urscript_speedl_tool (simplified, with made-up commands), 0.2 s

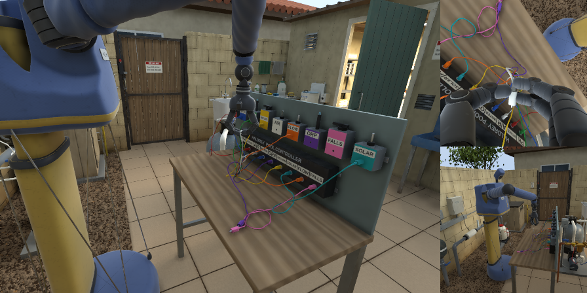R 96 274 949, 0 100 0, -95 -1 32, 3, tips 0 -15 157, 15 8 160, -15 14 161. Base. Camera 550, 1 33 94, 100 -2 0

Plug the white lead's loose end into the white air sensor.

speedl(in_tool([-0.114, -0.058, -0.023, 0.02, -0.02, 1.11]), a=5)
rq_move(255)
set_thumb([0.000, 0.000, 0.000])
set_index([0.000, 0.000, 0.000])
set_middle([0.000, 0.000, 0.000])
set_base([0.000, 0.000, 0.00])
